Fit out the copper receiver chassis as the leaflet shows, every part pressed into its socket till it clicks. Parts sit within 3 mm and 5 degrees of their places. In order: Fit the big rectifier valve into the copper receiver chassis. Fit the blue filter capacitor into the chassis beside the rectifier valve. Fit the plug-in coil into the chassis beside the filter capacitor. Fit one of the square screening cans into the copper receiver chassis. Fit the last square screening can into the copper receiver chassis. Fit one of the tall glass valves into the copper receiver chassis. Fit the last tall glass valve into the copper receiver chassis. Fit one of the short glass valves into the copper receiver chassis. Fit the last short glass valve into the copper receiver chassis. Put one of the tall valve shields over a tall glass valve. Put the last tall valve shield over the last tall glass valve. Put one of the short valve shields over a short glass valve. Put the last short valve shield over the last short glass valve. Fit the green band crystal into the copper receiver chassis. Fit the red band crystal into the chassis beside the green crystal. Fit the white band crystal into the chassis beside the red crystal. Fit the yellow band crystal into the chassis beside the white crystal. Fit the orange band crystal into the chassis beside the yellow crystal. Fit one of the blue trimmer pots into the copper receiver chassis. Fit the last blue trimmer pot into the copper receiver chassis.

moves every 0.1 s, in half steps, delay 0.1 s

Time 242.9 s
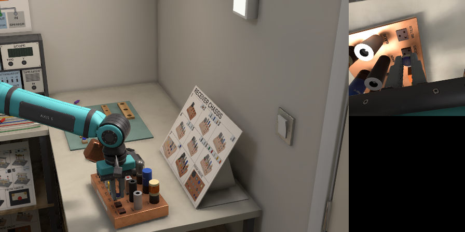C525 R456718568500600500409500459015

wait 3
R498500499
R498504499
R498508499
R498512499
R498512499
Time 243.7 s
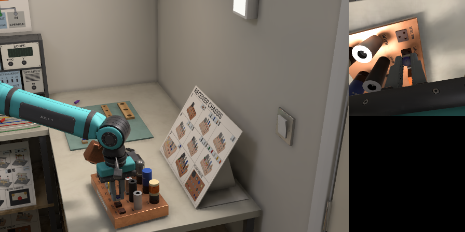C525 R456719568500600500409500459015

R498512499
R498510499
R499510498
R499510498
R499512498
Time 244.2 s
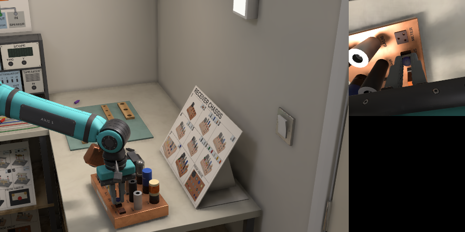C525 R456722568500600500409500459015

R498514499
R498518499
R498522499
R498524499
R498528499
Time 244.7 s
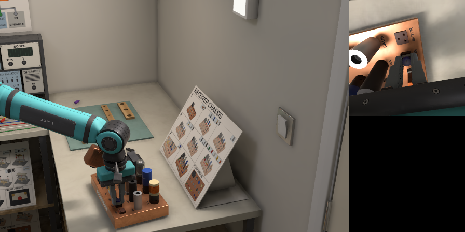C525 R456722568501600500409501459015

R498532499
R499498498
hold
hold
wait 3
R498498499500500500515
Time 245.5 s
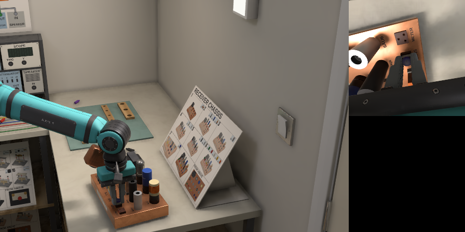C525 R456722568500600500409500459015

hold
hold
hold
R498488499
R498472501
R491454517
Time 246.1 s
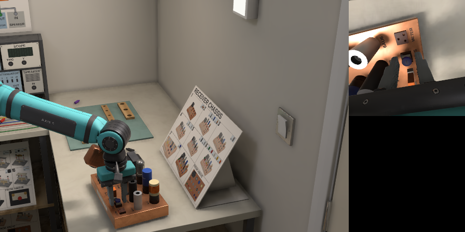C525 R456722568500600500409500459030

R481442546500502500500
R467446577
R456460601500502500500
R450478618500502500500
R446488625
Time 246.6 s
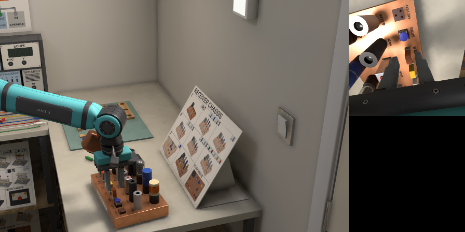C525 R451713581500600500408500460030

R446494630502502499500
R446496630502502499500
R445500628502502499500
R445498628502502499500
R445498628
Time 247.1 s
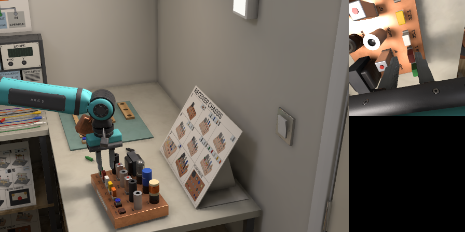C525 R440712607500600499408500461030

R446498630502502501500
R446498630
R446498630502502501500
R446498630502502499500
R446498630502504499500
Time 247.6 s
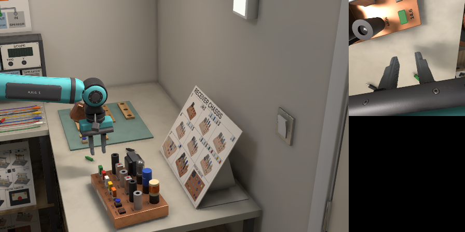C525 R429712634500600499407500463030

R446498630
R446498630
R446498630502502501500
R446498630
R446502630502502501500
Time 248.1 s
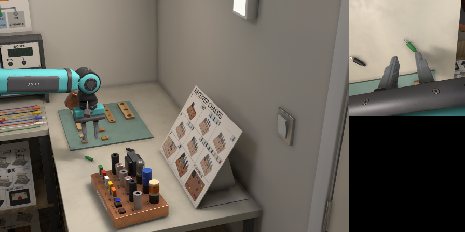C525 R419712660500600499406500465030

R446506630
R449522620502502499500
R455546606
R465562578502502501500
R479564546502502501500
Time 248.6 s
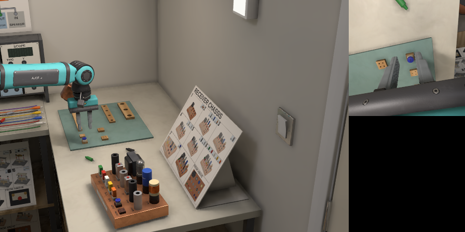C525 R409716685501600499406500466030

R490550522
R496528507
hold
hold
hold
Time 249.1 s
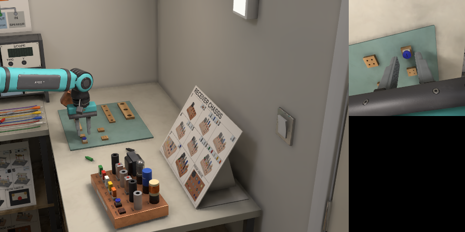C525 R407724689500600500406500467030

hold
R498510499
R498522499
R498534499
R498534499
R498524499
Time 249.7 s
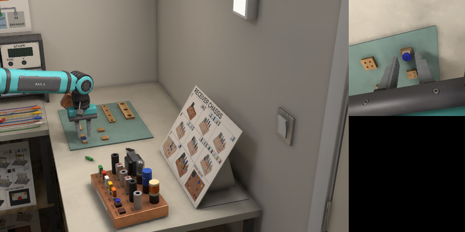C525 R407728689500600500406500467030

R498512499
hold
hold
hold
R499498498500500500470
hold
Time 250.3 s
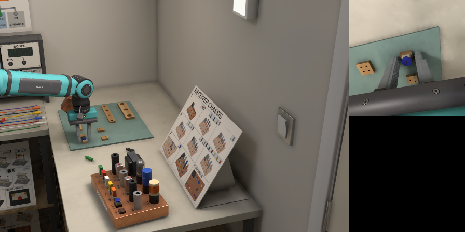C525 R407731689500600500406500467030

hold
hold
R498488499
R498472499
R501450483
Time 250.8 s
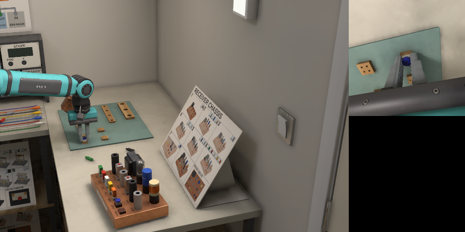C525 R407730689500600500406500467015

R506434458
R513434425500498500500
R518448396
R525466377
R526480367499498498500
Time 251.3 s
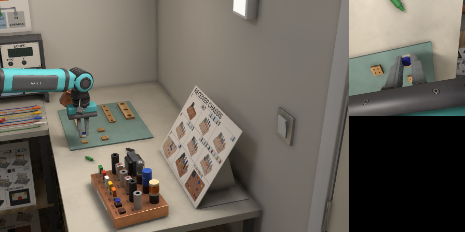C525 R410719675500600501406500466015

R527488362
R526490360498498499500
R529492362498498499500
R529492362
R528492360498498501500
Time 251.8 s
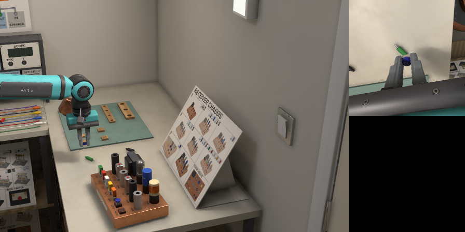C525 R416717647500600501407500464015

R526492360
R526492360498498499500
R528494360498498499500
R528492360498498499500
R528492360
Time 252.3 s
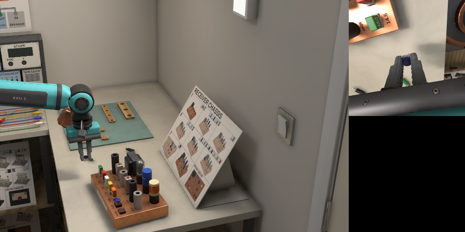C525 R422716619500600501407500463015

R533492360498498499500
R538492363
R549492368498496501500
R561492372
R572494380
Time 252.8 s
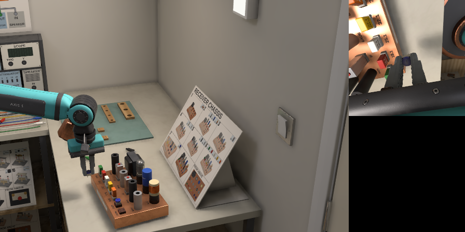C525 R431714592500600501408500461015

R582494385498498499500
R590494391
R595494394498498499500
R596498397
R592506403498498499500
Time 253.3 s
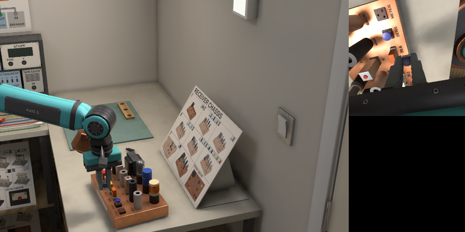C525 R449713570500600501408500460015

R576518420
R552530444
R528532468
hold
R505508494
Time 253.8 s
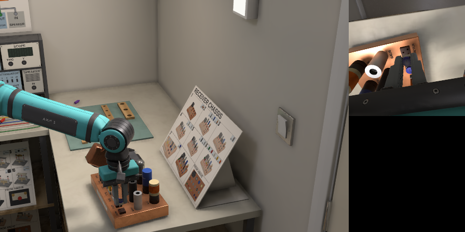C525 R459718559500600500409500459015

hold
hold
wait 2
R498502499
R498506499
R498510499
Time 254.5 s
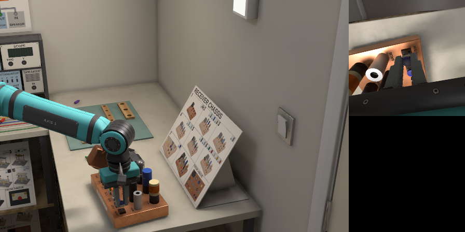C525 R460719559500600500409500459015

R498512499
R498512499
R498512499
R498512501
R500512500
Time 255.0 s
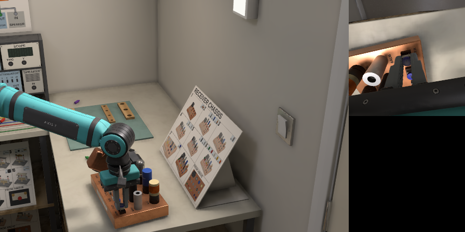C525 R460721559500600500409500459015

R499512498
R499510498
R498514499
R498520499
R498522499
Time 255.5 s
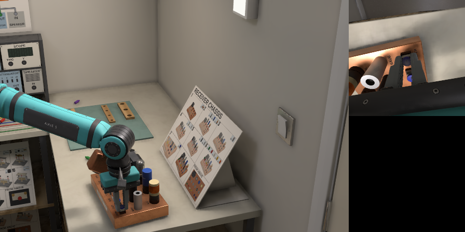C525 R460722559501600500409501459015

R499526498
R499530498
R499498498500500500500
hold
hold
hold
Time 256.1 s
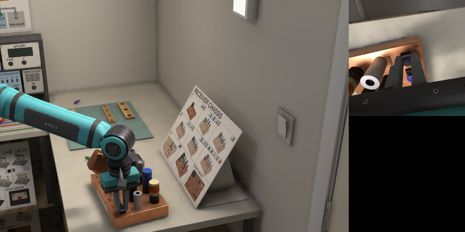C525 R460722559500600500409500459015

hold
hold
R498498499500500500517
hold
R498498499
hold
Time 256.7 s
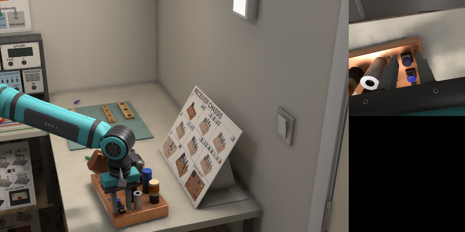C525 R460723559500600500409500459032

R498496499
R498486499
R498470499
R499446498
R499424498
R500404500
R498390501
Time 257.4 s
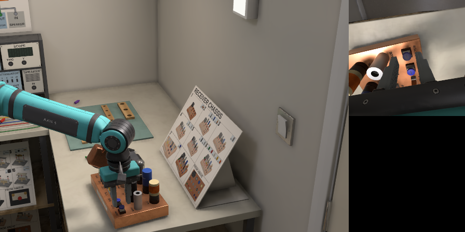C525 R460714559500600500409500459032

R498388501
R498396499
R498414499
R498436499
R498460499
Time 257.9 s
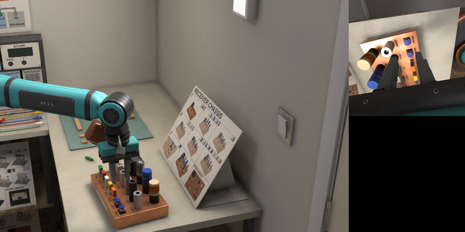C525 R460693559500600500409500459032

hold
hold
hold
hold
hold
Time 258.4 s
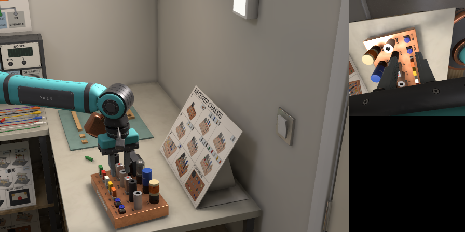C525 R460690559500600500409500459032

hold
hold
hold
hold
hold
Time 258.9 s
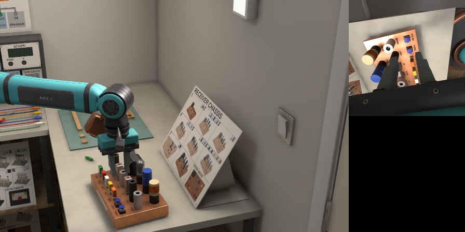C525 R460690559500600500409500459032

done
